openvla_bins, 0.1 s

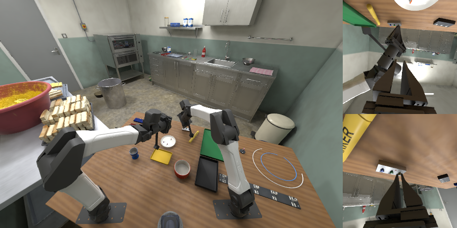R 98 104 887, -17 38 91, -91 28 -29, 8. L -15 78 702, 52 -19 83, -81 -40 42, 18. Camera 1508, 0 -79 -62

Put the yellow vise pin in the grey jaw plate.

128 128 128 128 128 128 71 128 128 128 128 128 128 60
